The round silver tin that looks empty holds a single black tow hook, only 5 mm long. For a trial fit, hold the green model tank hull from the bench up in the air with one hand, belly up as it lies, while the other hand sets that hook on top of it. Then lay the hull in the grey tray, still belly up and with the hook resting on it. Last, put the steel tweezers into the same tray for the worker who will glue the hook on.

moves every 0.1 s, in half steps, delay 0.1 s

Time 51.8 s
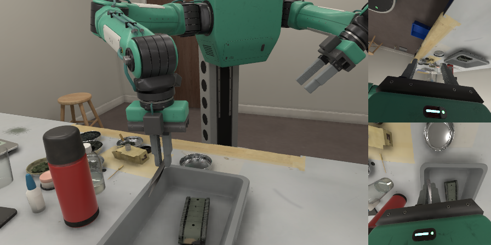C524 R486575367500600501598500480009e450505453 L570550412431572509488500401064e650526489

R510552472497514499500
R502558492
R500558500
R499544503e519524489
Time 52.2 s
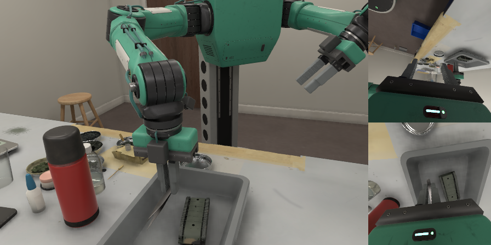C524 R489586360500600500595500468009e460511447 L570550412431572509488500401064e650526489

R501530504e518514491
R501512504
R501504504
R499500503
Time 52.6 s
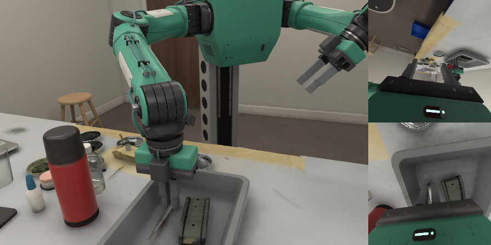C524 R489594360500600500595500469009e461514447 L570550412431572509488500401064e650526489

hold
hold
R499498503500500500510
R499496503
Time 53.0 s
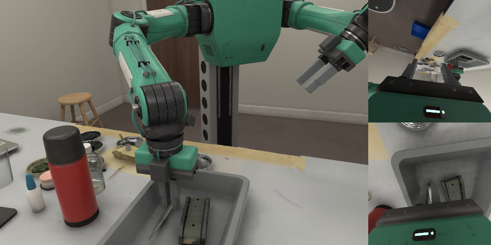C524 R489594360500600500595500469010e461514447 L570550412431572509488500401064e650526489

hold
R502492503
R502480503
R502466503
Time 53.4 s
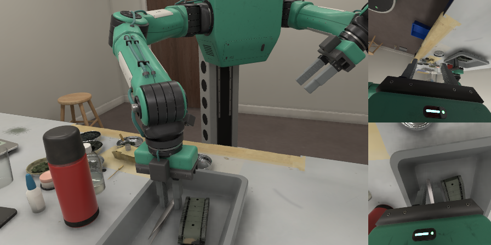C524 R489593360500600500595500469019e461514447 L570550412431572509488501401064e650526489

R501448504
R502434506
R506420513
R508418519e488462508
